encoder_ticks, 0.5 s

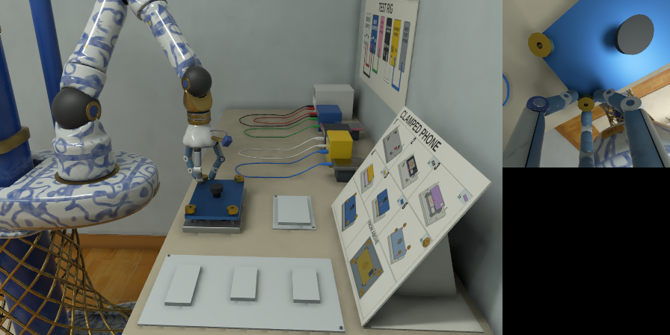R joints -70 31 -73 138 47 42 114, 359 27 57, 1 0 -100, -90 -44 -1, 29, tips 0 -23 147, 19 10 147, -19 12 146. Torso joints 486. Base. Camera 532 -991 505, -4 92 -38, 100 4 -1
1257,2400,1212,3620,2584,2527,3349,29,0,-23,147,19,10,147,-19,12,146,486,0,0,2048

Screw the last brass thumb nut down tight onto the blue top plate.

1300,2341,1268,3619,2508,2488,3133,35,0,-26,147,22,13,147,-22,12,146,486,0,0,2048
